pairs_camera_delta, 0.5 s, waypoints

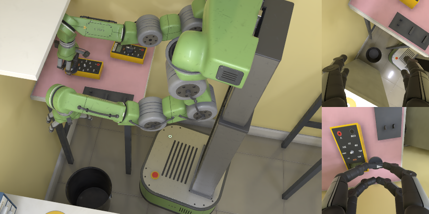R -386 -171 1559, -18 51 84, -27 80 -54, 28, tips 18 -21 147, 18 23 147, -18 8 142, -18 -5 141. L -339 46 1384, -13 29 95, 93 -29 22, 126, tips 18 74 147, 18 -74 147, -18 -74 147, -18 74 147. Base. Camera 1366, 7 -52 -85

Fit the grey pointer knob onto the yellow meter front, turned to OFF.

R: position x=+22 y=-24 z=+16 rotation rx=+0.3 ry=+17.9 rz=+26.5 grip=-14 thumb thumb_x=+0 thumb_y=+6 thumb_z=-2 index index_x=-1 index_y=-10 index_z=-3 middle middle_x=+0 middle_y=+7 middle_z=+3 ring ring_x=+0 ring_y=-7 ring_z=+3 | L: position x=+0 y=+0 z=+0 rotation rx=-0.1 ry=+0.1 rz=-0.1 | base forward=+0 left=+0 turn_left=+0.0
